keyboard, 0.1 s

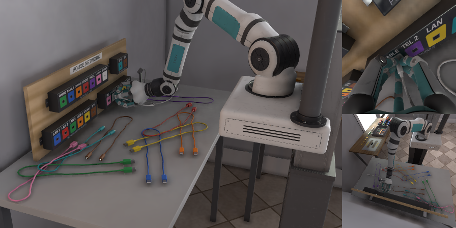R -215 645 1582, -89 36 30, 34 93 -12, 13, tips 0 -14 145, 14 -4 146, 10 11 145, -10 11 145, -13 -4 147. Base. Camera 707, 1 41 91, 100 -3 0

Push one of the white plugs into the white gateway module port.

> d3 s1 thumb 0 -3 0 index 2 -1 0 middle 1 2 0 ring -1 2 0 little -3 -2 0
